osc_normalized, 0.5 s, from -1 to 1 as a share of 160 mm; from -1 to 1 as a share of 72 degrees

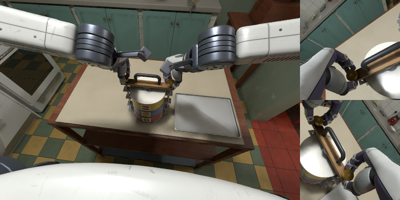R 450 -28 243, -1 0 -100, 85 53 -1, 22, tips 14 27 124, 24 64 125, 7 64 125, -10 40 60, -21 40 54. L 451 147 243, -1 0 -100, -100 -9 1, 22, tips 14 -27 124, 24 -64 126, 6 -64 125, -10 -40 62, -21 -40 55. Base. Head 7 56. Camera 121 9 602, 56 7 -83, 13 -99 0

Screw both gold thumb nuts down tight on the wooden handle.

[0.003, 0.001, 0.005, -0.002, -0.005, -0.653, 0.85, 0.000, 0.000, 0.000, 0.000, 0.000, 0.000, 0.000, 0.000, 0.000, -0.005, 0.010, -0.011, -0.003, 0.007, -0.011, 0.001, 0.001, 0.002, -0.003, -0.005, -0.629, 0.85, 0.001, -0.019, -0.001, 0.003, 0.006, 0.000, 0.000, 0.000, 0.000, 0.001, -0.005, -0.026, -0.005, -0.004, -0.016, 0.000, 0.000, 0.000, 0.000, 0.000]
